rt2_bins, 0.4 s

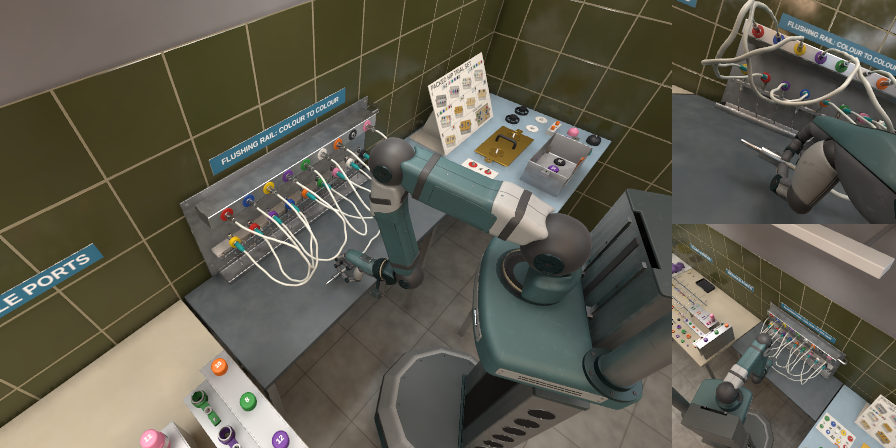R 493 -90 37, 55 10 -83, 73 -54 41, 0, tips 18 38 105, 19 54 107, 7 45 63. Base. Camera 335 516 983, 18 -63 -75, -96 -28 1

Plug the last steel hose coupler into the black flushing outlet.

0 98 134 129 136 142 126 255 128 127 130 127 128 130 128 128 128 128 128 128
